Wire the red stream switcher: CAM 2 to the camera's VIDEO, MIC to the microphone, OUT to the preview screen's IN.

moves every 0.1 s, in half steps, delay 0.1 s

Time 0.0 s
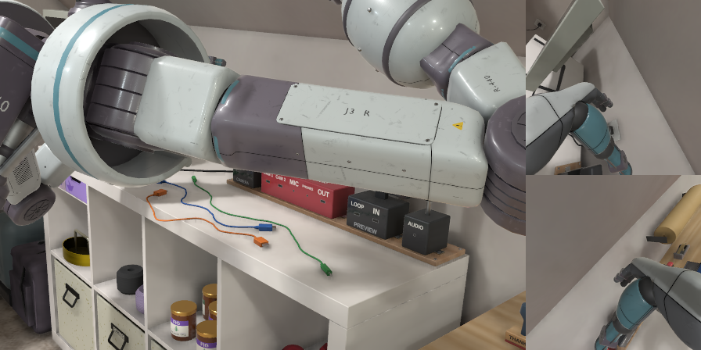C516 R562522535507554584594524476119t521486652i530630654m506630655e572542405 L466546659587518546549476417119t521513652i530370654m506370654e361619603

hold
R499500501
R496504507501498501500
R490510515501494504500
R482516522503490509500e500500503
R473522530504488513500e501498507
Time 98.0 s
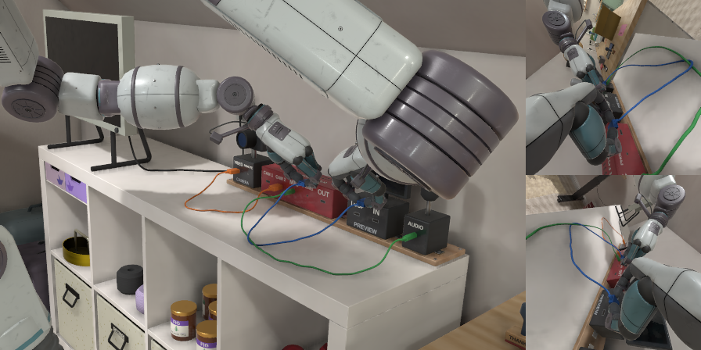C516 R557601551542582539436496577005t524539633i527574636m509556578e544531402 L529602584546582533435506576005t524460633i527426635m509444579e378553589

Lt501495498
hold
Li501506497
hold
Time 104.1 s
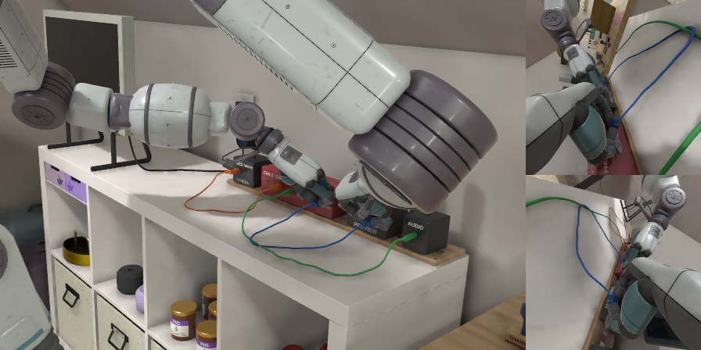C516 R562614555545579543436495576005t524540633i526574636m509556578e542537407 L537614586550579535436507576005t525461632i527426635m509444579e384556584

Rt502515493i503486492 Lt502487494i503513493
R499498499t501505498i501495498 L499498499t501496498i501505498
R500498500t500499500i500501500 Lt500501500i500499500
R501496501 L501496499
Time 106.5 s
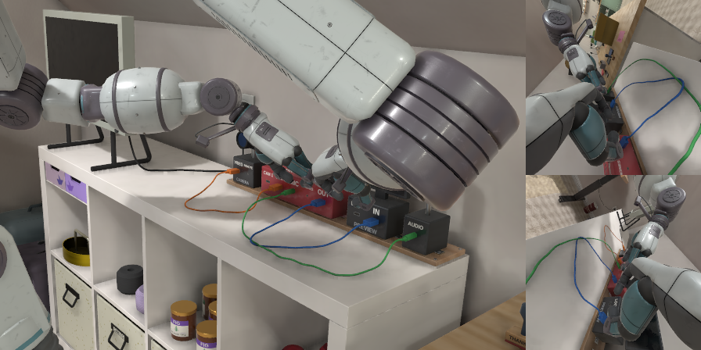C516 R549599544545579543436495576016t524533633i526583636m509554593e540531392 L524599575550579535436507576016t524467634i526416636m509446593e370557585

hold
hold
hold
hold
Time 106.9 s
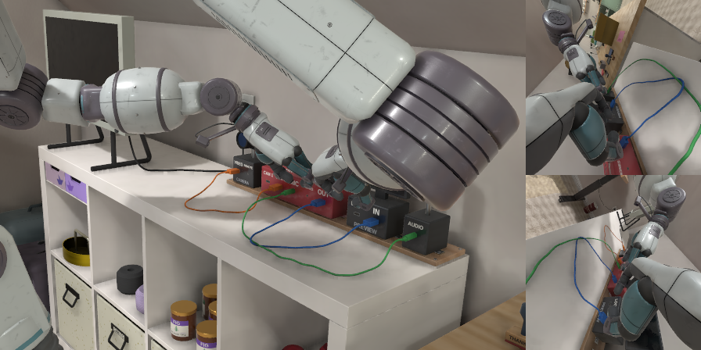C516 R549599544545579543436495576016t524533633i526583636m509554593e540531392 L524599575550579535436507576016t524467634i526416636m509446593e370557585

done
